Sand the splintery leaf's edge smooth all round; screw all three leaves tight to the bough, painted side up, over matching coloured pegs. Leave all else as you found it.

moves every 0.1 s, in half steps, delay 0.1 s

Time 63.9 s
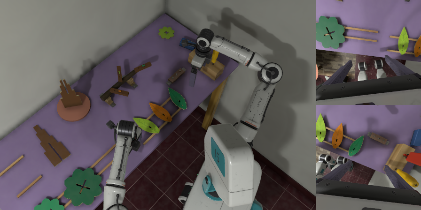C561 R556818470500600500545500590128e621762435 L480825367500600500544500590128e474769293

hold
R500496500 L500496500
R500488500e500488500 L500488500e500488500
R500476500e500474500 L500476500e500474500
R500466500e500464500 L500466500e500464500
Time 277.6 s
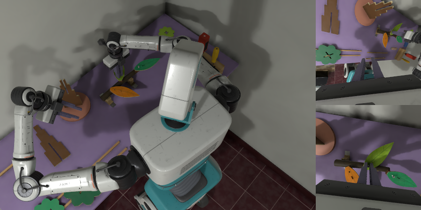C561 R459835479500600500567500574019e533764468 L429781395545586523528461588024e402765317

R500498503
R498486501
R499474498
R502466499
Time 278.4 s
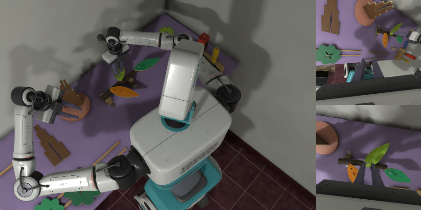C561 R459828479500600500567500574020e533761468 L429781395545586523528461588024e402765317

R533502510
R570502520
R599500528
R614498532
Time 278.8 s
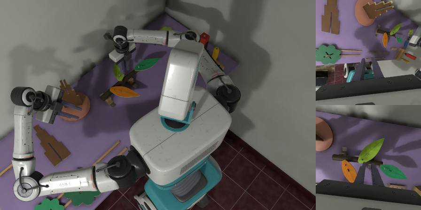C561 R469828482500600501567500574020e541761472 L429780395545586523528461588024e402765317

R620500533
R621502535
R621506535
R621510535
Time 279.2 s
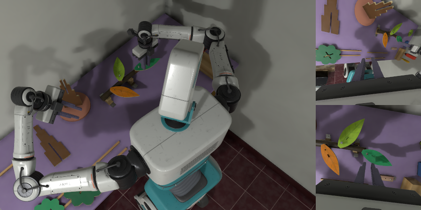C561 R496828490499600501567500574020e567761479 L429780395546586523528461588024e402765317

R620518533
R617526533
R611542532
R602554529
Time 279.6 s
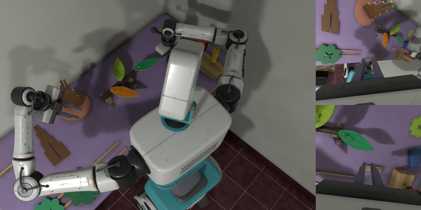C561 R522833497499600500567500574020e592763477 L429780395546586523528461588024e402765317

R576558521
R545552514e529504488
R520532507
R504510502
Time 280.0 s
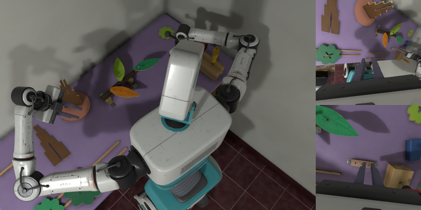C561 R537845501500600500567500574020e605765473 L429781395545586523528461588024e402765317

hold
hold
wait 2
R500498500
hold
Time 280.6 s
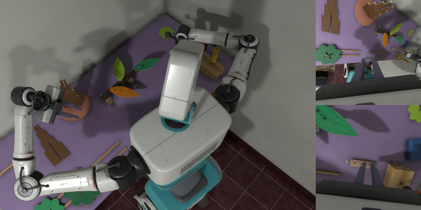C561 R537845501500600500567500574020e605765473 L429780395545586523528461588024e402765317

hold
R498500501
hold
R500500500
R505510496
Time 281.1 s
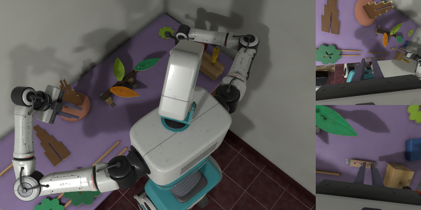C561 R536845501500600500567500574020e605765473 L429781395545586523528461588024e402765317

R511528492500498500500
R513534490
R506526495
R502514499
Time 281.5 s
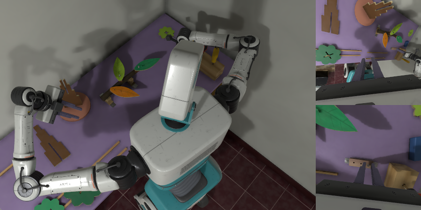C561 R538850500500600500567500575020e606766472 L429780395545586523528461588024e402765317

hold
R500502500
R500500500500500500480
hold
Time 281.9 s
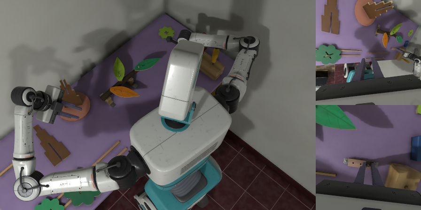C561 R538852499500600500567500575020e606767472 L429780395545586523528461588024e402765317

R500500500
hold
R500498500
R500486500
R500472500
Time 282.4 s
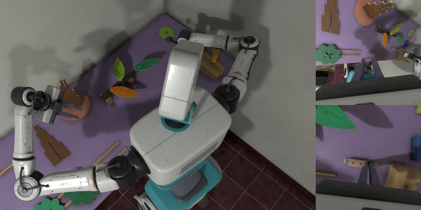C561 R538851499500600500567500575008e606767472 L429780395545586523528461588024e402765317

R500458500
R500450500
R500466500499500498500
hold
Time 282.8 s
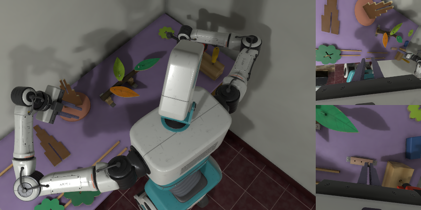C561 R538843499500600500567500575008e607765472 L429780395545586523528461588024e402765317

hold
hold
hold
hold
R468492487
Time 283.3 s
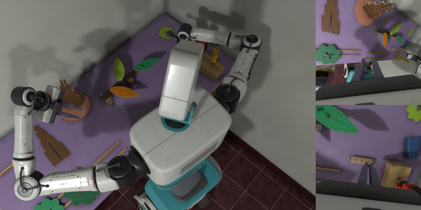C561 R538842499500600500567500575008e607764472 L429780395545586523528461588024e402765317

R436480471
R410470460
R398466454
R393464450e410488523
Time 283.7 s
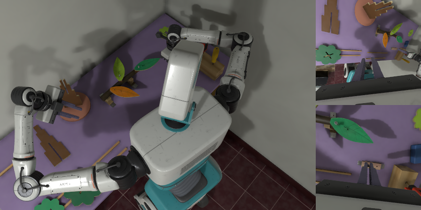C561 R523837493501600500567499575008e598764475 L429781395545586523528461588024e402765317

R390464450500500503500e408484517
R391466452
R391468452
R390470450
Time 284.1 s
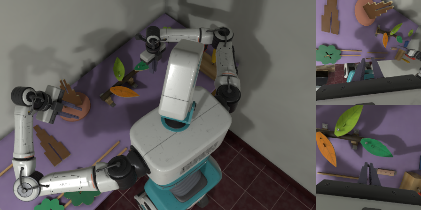C561 R499829482500600500567500575008e577762479 L429781395545586523528461588024e402765317

R387474449
R387480449501502502500
R387486449
R388500451
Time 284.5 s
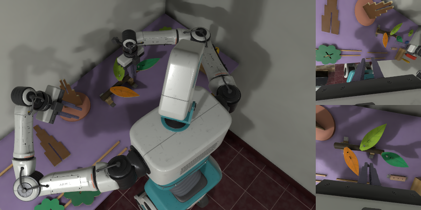C561 R474824470501600500567500574008e551759476 L429781395545586523528461588024e402765317

R392516453
R418534464
R448540477
R476528491
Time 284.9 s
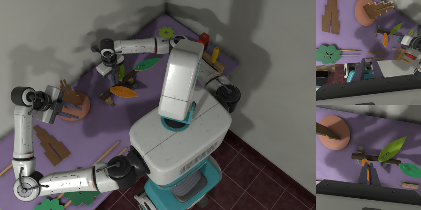C561 R453828461500600500567500574008e529761465 L428781394545586523528461588024e402765317

hold
hold
hold
hold
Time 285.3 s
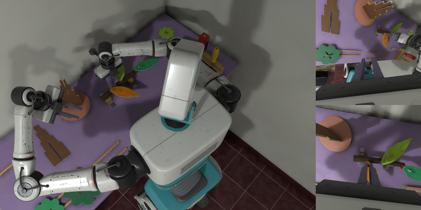C561 R451830460499600500567500574008e527762463 L429780395545586523528461588024e402765317

R500500500
R505504496
R516510488
R519512488499500498500
R508510494
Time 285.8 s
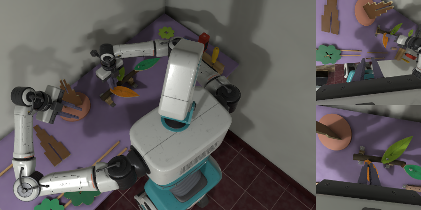C561 R453832459500600501567500574008e528763464 L429781395545586523528461588024e402765317

R500508497
R499508498
R500506500
R500506500
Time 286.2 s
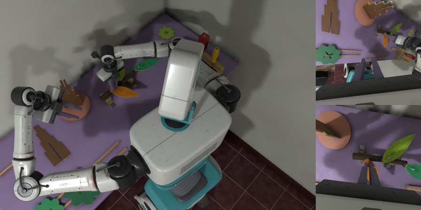C561 R454834458500600500567500574008e528764465 L429781395545586523528461588024e402765317

R500506500
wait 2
R500502500
R500498500
R503498500
hold
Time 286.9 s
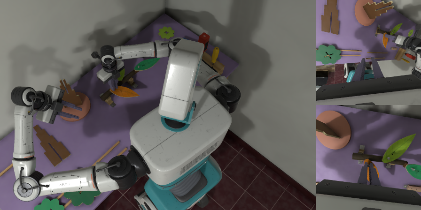C561 R454834458500600500567500574008e528764465 L429781395545586523528461588024e402765317

R502502499
R500506500
hold
hold
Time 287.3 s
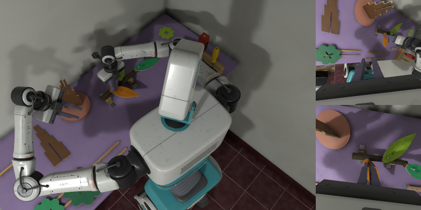C561 R454834458500600500567500574008e529764465 L429780395545586523528461588024e402765317

hold
R500502500
R500506500500500500512
hold
hold
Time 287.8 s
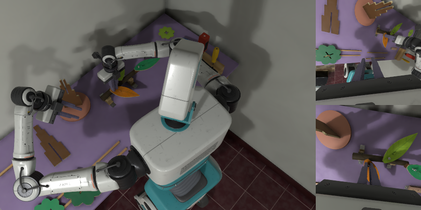C561 R454835458499600499567501574008e529765465 L429780395545586523528461588024e402765317

hold
hold
hold
R500496500
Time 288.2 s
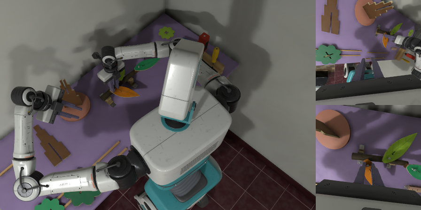C561 R454835459500600499567500574020e529765465 L429781395545586523528461588024e402765317

R498486501
R500474500
R499466498
R500468500
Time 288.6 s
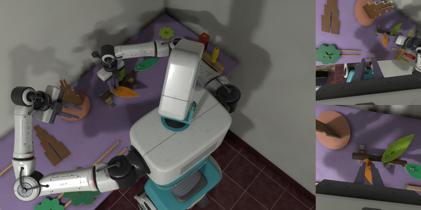C561 R454832459500600500567500574020e529763465 L429781395545586523528461588024e402765317

R500480500
hold
hold
hold
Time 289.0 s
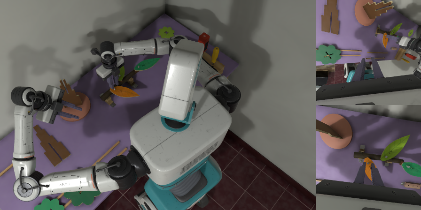C561 R454828459500600500567500574020e529761465 L429781395545586523528461588024e402765317

hold
hold
R502502499
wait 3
R528488514503512498540
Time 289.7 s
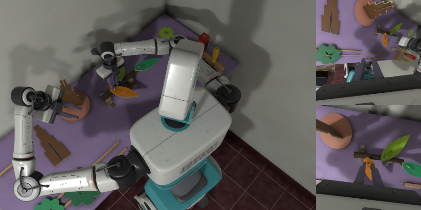C561 R454828458500600500567500574020e529761465 L429780395545586523528461588024e402765317

R560474530505526496540
R581462542506536495540
R592456546506542495540
R599454548509544496525
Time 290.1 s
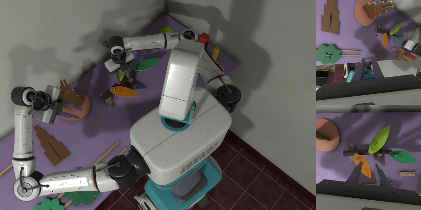C561 R468822465503600504581495558056e538758471 L429780395545586523528461588024e402765317

R602452549509544496500
R602454549509544496500 L500500500
R600454550509544496500
R600454550511544494500e580462507
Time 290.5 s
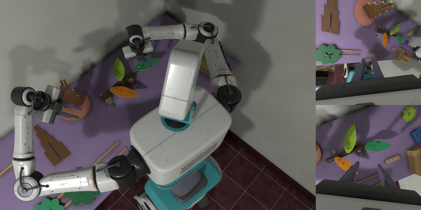C561 R491811476507599509596491527070e558753477 L429780395546586523528461588024e402765317

R602456549512544496500e583454500
R602458549512542499500e585466496
R603460550512542499500e584466489
R603462550512544499500e581470484
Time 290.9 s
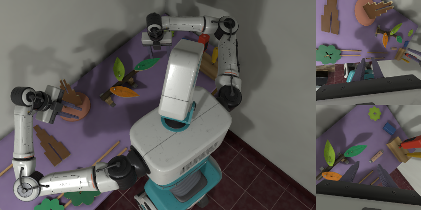C561 R513802487512598515599489493070e577745478 L429780395545586523528461588024e402765317

R602464549514542499500
R603470550514542499500
R606476551514542499500
R607488552516542501500
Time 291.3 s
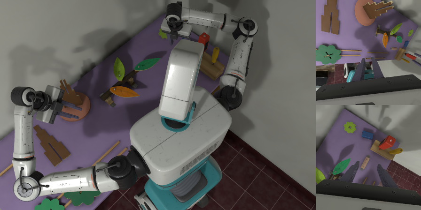C561 R537794498518596520591492459070e596742474 L429780395545586523528461588024e402765317

R603500550517540502500
R581516542514534502500
R555526526510524500500
R527520512504512499500
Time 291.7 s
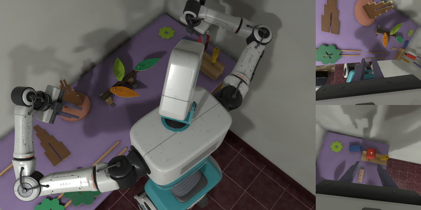C561 R557796508522594525576499435070e611747469 L429780395545586523528461588024e402765317

R506506505503504500500
hold
hold
hold
hold
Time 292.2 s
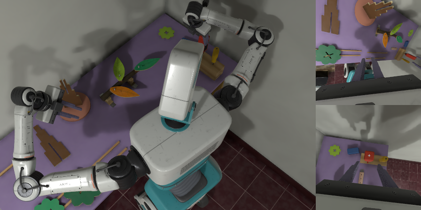C561 R559797509523594526574501433070e613749468 L429781395545586523528461588024e402765317

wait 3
R505484506
R510472513499500498500
R512494516
R512520516
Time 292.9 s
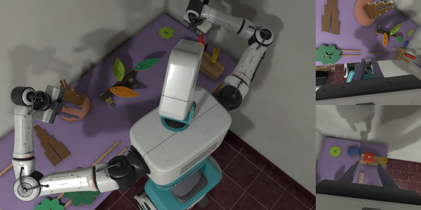C561 R560794511523594525574500433070e613748468 L429780395545586523528461588024e402765317

R510520510
hold
hold
hold
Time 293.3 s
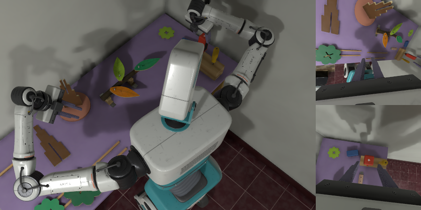C561 R562797513523594525574500433070e614749468 L429780395545586523528461588024e402765317

R506530508
R515560516e511510494
R519570518
R516568518
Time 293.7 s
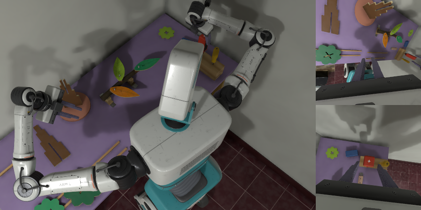C561 R563804515524594525574499433070e615750467 L429781395545586523528461588024e402765317

R516568518
R516564518
R511546512
R506524505
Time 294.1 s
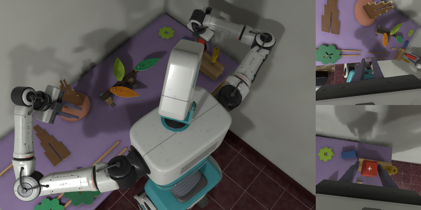C561 R567819519524594525574499433070e617754466 L429781395545586523528461588024e402765317

R501508502
R501502502
hold
R500500500498500501460
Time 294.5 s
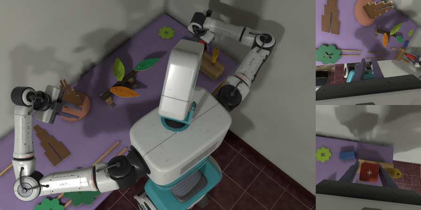C561 R568822519523594525574500433070e617755466 L429781395545586523528461588024e402765317

R499500498500500500460
R500500500500500500460
R500500500
hold
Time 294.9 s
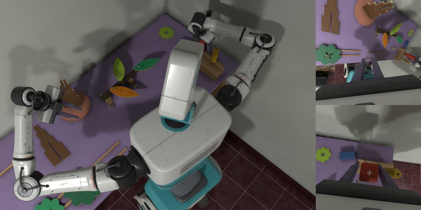C561 R568822519523594525574500433070e617755466 L429781395545586523528461588024e402765317

R500498500500500500460
R500498500500500500490
R500500500500500500490
R500492500500500500490
R499482498
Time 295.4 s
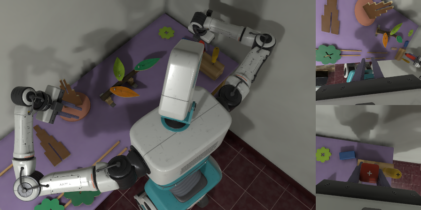C561 R568822519523594525574500433042e617755466 L429781395545586523528461588024e402765317

R497458500
R498432501
R500414500
R500412500
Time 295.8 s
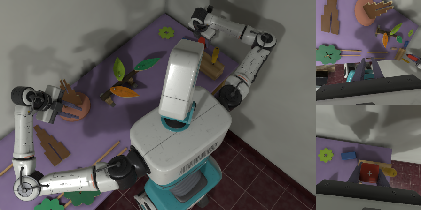C561 R568814519523594525574499433042e617753466 L429781395545586523528461588024e402765317

R500432500
R499468498
hold
hold
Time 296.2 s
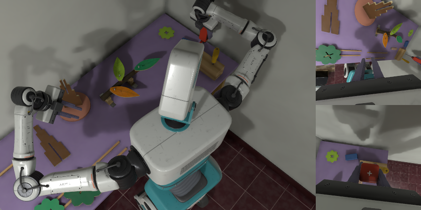C561 R568800519523594525574500433042e616751466 L429781395545586523528461588024e402765317

hold
hold
R471486484498490501500e491488504
R437476470497480502500e478480511
R409476456497472502500e462476519
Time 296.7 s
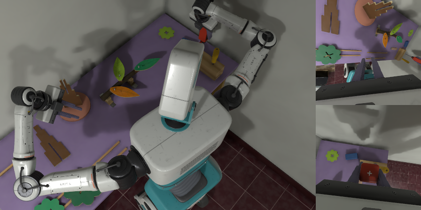C561 R565799518522594525576500435042e615750467 L429780395545586523528461588024e402765317

R395482446496468501500
R390488443496466501500
R388492444497466502500
R388496444497466502500
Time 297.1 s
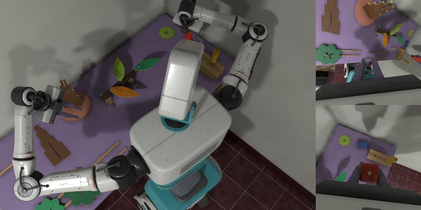C561 R543796507515595527589499454042e604745472 L429781395545586523528461588024e402765317

R387498442497466502500e428476517
R387500442500466503500
R388498444500466503500
R388500444500466503500
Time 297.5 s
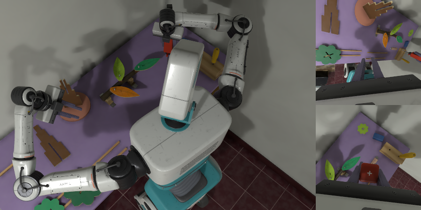C561 R518795495507596529598499479042e588740476 L429781395545586523528461588024e402765317

R388502444500466503500
R387502442501464502500
R388502444502464503500e409490488
R388502444502466503500e411490482
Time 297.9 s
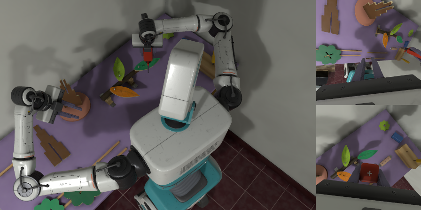C561 R493796482499596529600500506042e567738476 L429781395545586523528461588024e402765317

R388502444504466502500e409494476
R388504444504466502500e410498470
R392504446505468504500
R411500454505472504500
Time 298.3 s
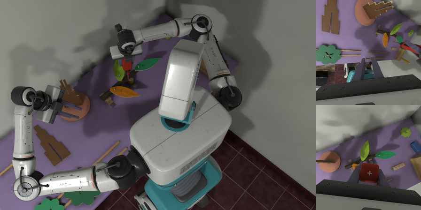C561 R467797469490595530595500532042e546737471 L429781395545586523528461588024e402765317

R433498468504480502500
R464498485501490502500
R490498497501496502500
hold
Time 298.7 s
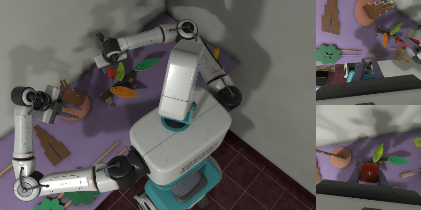C561 R452798461485594530589500546042e534738465 L428781395545586523528461588024e402765317

hold
hold
hold
R503508498
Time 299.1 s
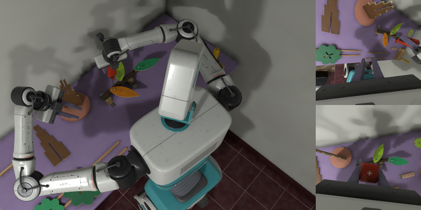C561 R452798462484594531588500547042e534738465 L428781395545586523528461588024e402765317

R505516494499502498500
R504514495
R500510497
R500508500
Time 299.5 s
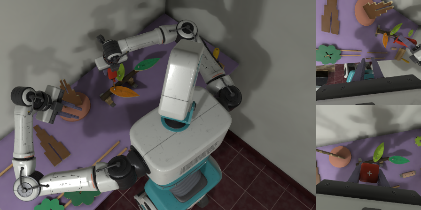C561 R453801461485594530589500546042e534739465 L428781395545586523528461588024e402765317

R500506500
hold
hold
R500508500
R500514500
